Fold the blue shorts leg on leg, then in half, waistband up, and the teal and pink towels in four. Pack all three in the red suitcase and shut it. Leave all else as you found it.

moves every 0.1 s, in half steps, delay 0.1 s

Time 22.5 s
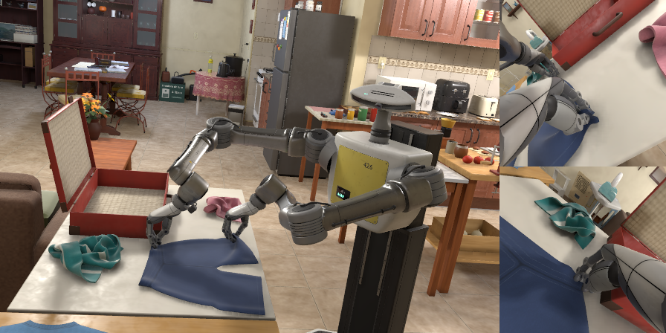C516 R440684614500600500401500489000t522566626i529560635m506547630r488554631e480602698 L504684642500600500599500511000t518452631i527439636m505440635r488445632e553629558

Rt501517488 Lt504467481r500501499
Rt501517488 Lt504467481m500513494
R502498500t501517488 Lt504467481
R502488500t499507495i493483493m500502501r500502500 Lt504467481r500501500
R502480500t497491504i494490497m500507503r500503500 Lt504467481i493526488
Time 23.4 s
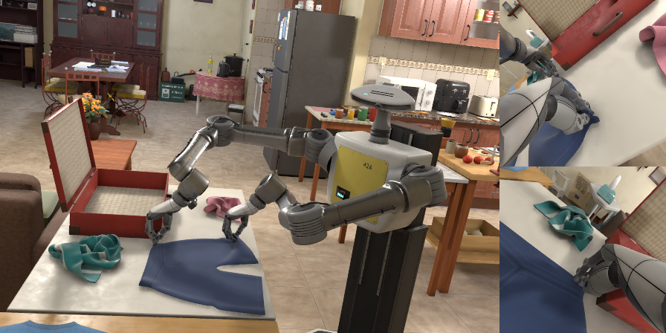C516 R440681614500600500401500489000t520559628i529559636m507558635r488560631e480601698 L504684642500600500599500511000t518452632i527439636m506440635r488446631e553629558

R508494500t496480505i498504500m500505501r500505500 Lt504466480
R508496500500496500500t499494500i499502500m500502500r500502500 Lt504466480
R508496500500496502500t499495500i499505500m500504500r500505500 Lt504466480
R510496500500496502500t500499501i499501500m500501500r500501500 Lt504466480
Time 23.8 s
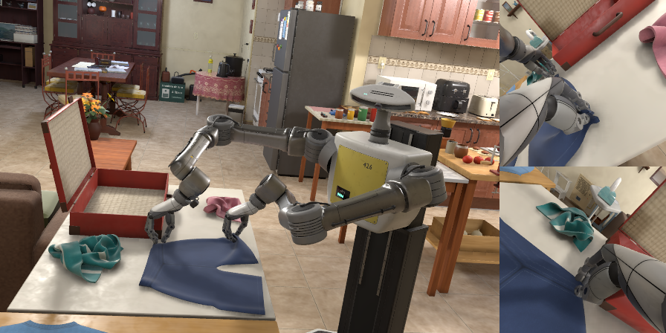C516 R441680614500600500401500487009t516538634i525563636m507563635r488564631e480600699 L504684642500600500599500511000t518452632i527439636m505441635r488446631e553629558

R510496500500494502500t499496501i500504500m500504500r500504500 Lt504466480
R512496500500492500500t500498500i500502500m500502500r500502500 Lt504466480
R513496502500492500500t499495500i500505500m500505500r500505500 Lt504466480
R515496501498492502500t500500499i500501500m500501500r501500500 Lt504466480
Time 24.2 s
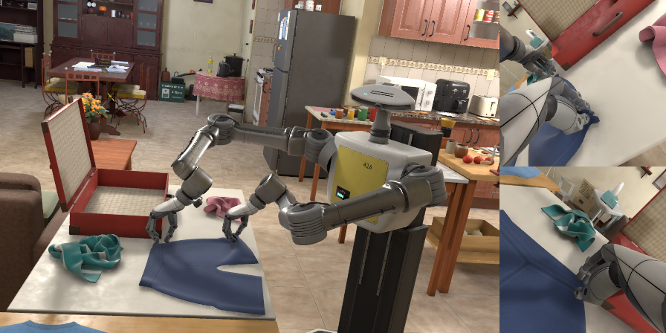C516 R443680614499600500402499482016t516534634i525567636m507566635r488567631e481600700 L504684642500600500599500511000t518452632i527439636m505441635r488446631e553629558

R515498501498492502500t500497500i500503500m500503500r500503500 Lt504466480
R516498499500490502500t500499500i500501500m500501500r500501500 Lt504466480
R516498501500490502500t499495500i500504500m500505500r500505500 Lt504466480
R516498501500490502500t499493500i500507500m500507500r500507500 Lt504466480
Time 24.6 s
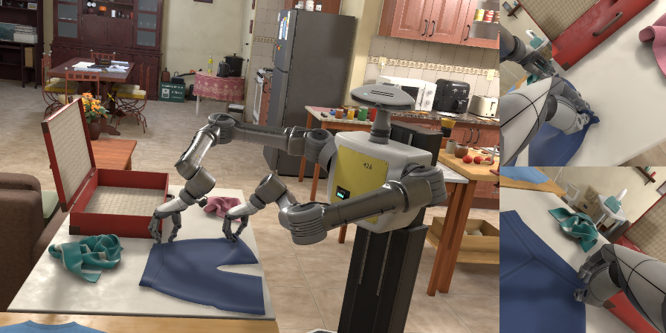C516 R445679614497600499403497475022t515532634i525570636m507569635r489570631e481599703 L504684642500600500599500511000t518452632i527439636m505441635r488446631e553629558

R513498502t498491500i500510500m500510500r500510500 Lt504466480
Rt498490500i500511500m500510500r500510500 Lt504466480
Rt498489500i500511500m500511500r500511500 Lt504466480
Rt498489500i500511500m500511500r500511500 Lt504466480
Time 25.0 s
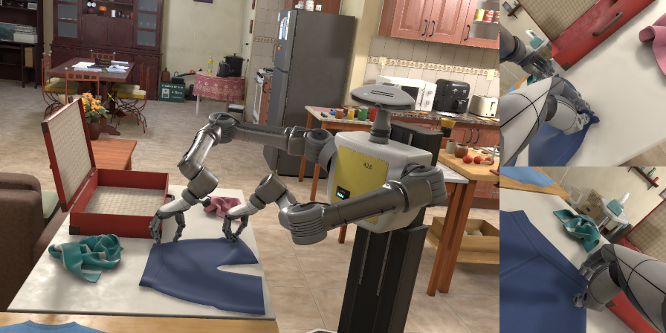C516 R447679614497600499404497472044t514521634i525581636m507581635r489582631e481599704 L504684642500600500599500511000t518452632i527439636m505441635r488446631e553629558

Lt504466480
Lt504466480
Lt504466480
Lt504466480
R502498500 Lt504468482i493524488m501512494
R502502500 Lt503474487i494521491m501510496
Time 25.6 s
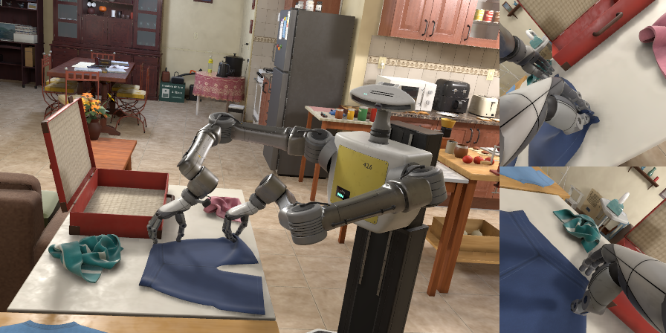C516 R447679614497600499404497472062t512512634i525590636m507590635r489591631e481599704 L504684642500600500599500511000t518452632i527439636m505441635r488446631e553629558

R502508500 L502498500t502478490i494518492m500509496
R504514501 L500496500t502481491i495517493m499508496
R504518501 L500494500t501482493i498517494m500507497
R504516501 L500492500t501484493i499516494
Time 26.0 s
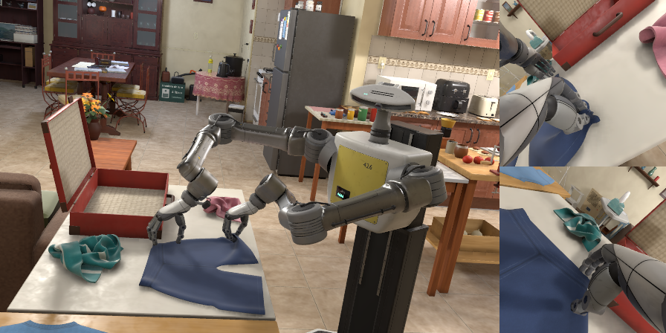C516 R447682614497600499404497472062t512512634i525590636m507590635r489591631e481600704 L504684642500600500599500511000t518453632i524438636m506441635r488446631e553629558

R504512501 Lt501485494m500506497
R504510501 L502494500t501485494i498515494r500501500
R502508502 Lt501486494
R502508502 Lt501486494i497514495
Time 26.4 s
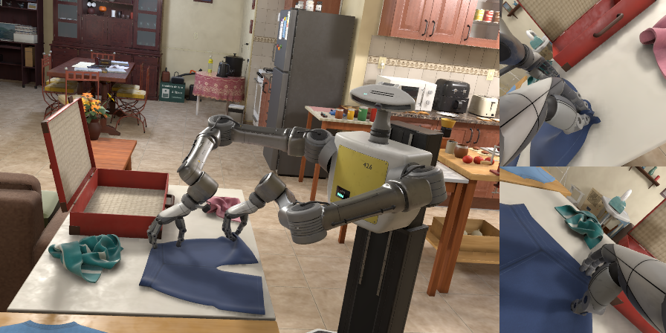C516 R447684615497600499404497472062t512512634i525591636m507590635r489591631e481601703 L503683642500600500599500511000t518453633i526439636m506441636r488446632e553628558

Rt500499500 Lt501486495m500506497
Lt501486495i497513495
Rt500498500 Lt501486495
Rt500501500i500499500m500498500r500498500 Lt501487495
Rt500504500m500499500r500495500 L500498498t501487495
Rt501511500i499495500m500497500r500495500 L496498499t501487495
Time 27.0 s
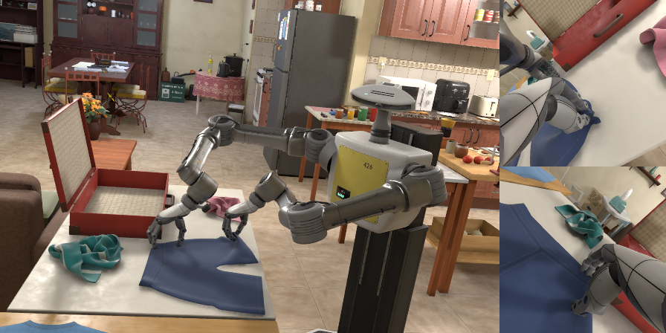C516 R447684615497600499404497472062t512512634i525591636m507590635r489591631e481601703 L503683642500600500599500511000t518453633i526439637m506441636r488447632e553628558

Rt501517498i499491499m500496499r500496500 L496498499t501487495
Rt501519498i499490499m500495499r500497500 L496498499t501487495
Rt501517497i500491499m500494499r500495500 L496498499t501487495
Rt500513498i500492499m500493500r500494500 L496498499t501487495
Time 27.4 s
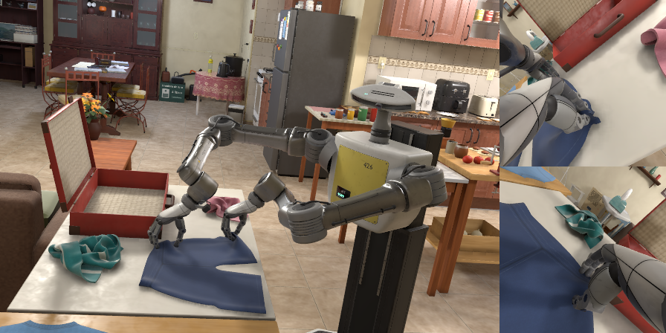C516 R447685615497600499404497472045t514523633i524583635m507586634r489585631e481601703 L502683642500600500599500511000t518453633i526439637m506441636r488447632e553628559

Rt500511498i500492499m500493500r500494500 L498498498t501487495
Rt500509498m500495500r500495500 L498498498t501487495
Rt500508499i500495500m500496500r500495500 L498498498t501487495
Rt500507499i500495500m500496500r500496500 L498498498t501487495
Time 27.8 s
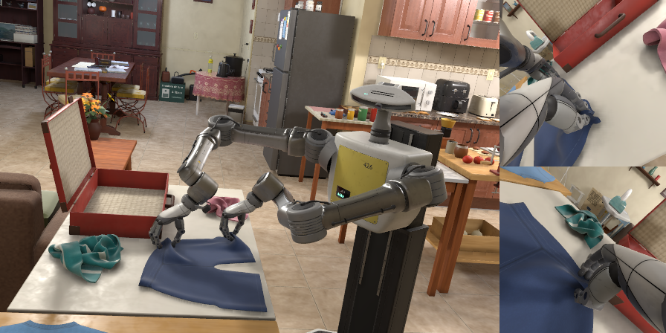C516 R447685615497600499404497472028t516532632i524575634m506578634r489578631e481602703 L501683642500600500599500511000t518453633i526439637m506441636r488447632e553628559

Rt499504500r500496500 L496498499t501487495
Rt499504499i500496499m500496500r500496500 L496498499t501487495
Rt499503500i500496500r500496500 L498498498t501487495
Rt499504500m500497501r500497500 L498498498t501487495
